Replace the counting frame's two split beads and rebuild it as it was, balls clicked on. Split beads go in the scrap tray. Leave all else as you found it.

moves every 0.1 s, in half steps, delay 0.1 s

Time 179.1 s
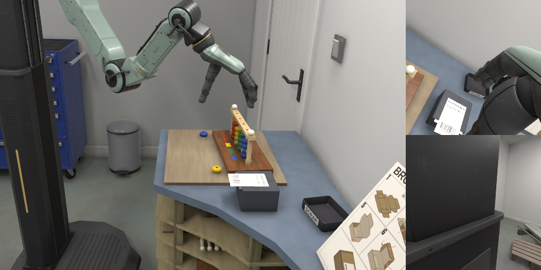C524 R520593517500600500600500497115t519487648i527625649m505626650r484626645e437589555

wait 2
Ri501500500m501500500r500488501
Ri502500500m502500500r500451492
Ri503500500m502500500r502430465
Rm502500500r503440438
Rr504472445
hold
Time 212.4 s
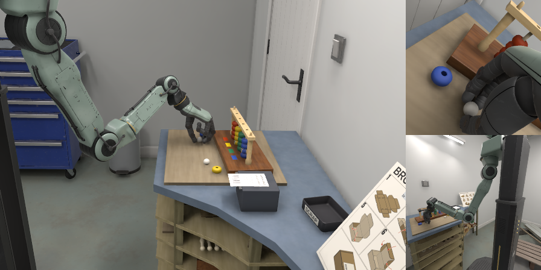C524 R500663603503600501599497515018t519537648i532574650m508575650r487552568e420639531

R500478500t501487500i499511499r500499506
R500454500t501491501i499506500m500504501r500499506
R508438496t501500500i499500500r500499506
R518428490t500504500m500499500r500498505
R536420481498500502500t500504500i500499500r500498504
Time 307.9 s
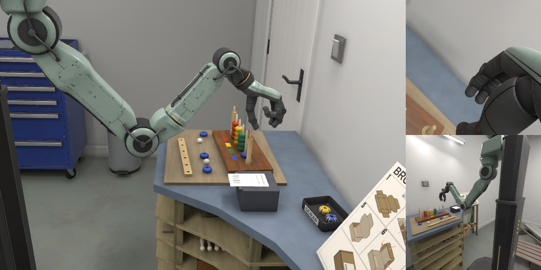C524 R552621548513599501594488532041t520526648i530586650m508586650r487548580e457625515

R440498593498472506500
R440504593498472504500
R440510591500472504500
R440516589500472506500
R442522589498472506500
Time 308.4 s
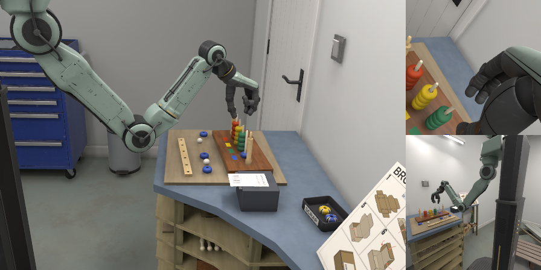C524 R535622573509600501582492557041t520526648i530586650m508586650r487548580e453626525

R444530589498472504500
R444538587500472504500
R446544581500474504500
R448550579500474504500
R450558575500472504500
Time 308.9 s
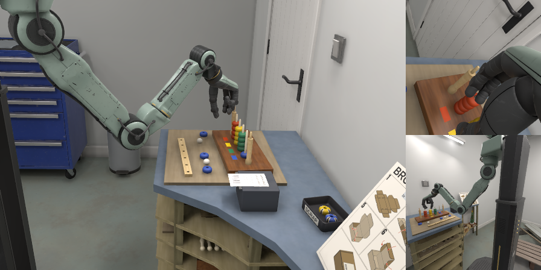C524 R519632598505600501565496576041t520526648i530586650m508586650r487548580e446628532

R452564573500472504500
R456570569500474504500
R459572563500474504500
R467564549500478502500
R479550534500484502500
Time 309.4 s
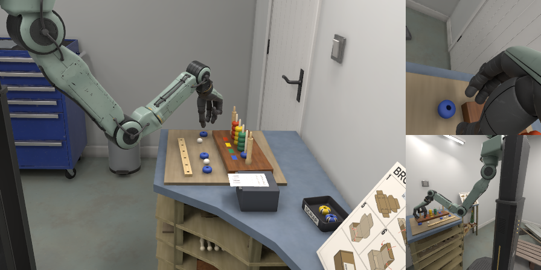C524 R507651617501600500543500590041t520526648i530586650m508586650r487548580e439630536

R488528518
R496508504502498500500
hold
hold
hold
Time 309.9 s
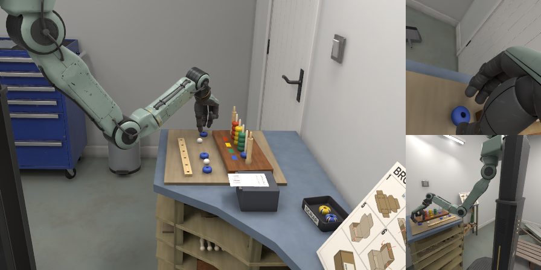C524 R504656620500600500538500593041t520526648i530586650m508586650r487548580e438630537

hold
R502518498
R502534498
R502534498
R500526500
R500514500
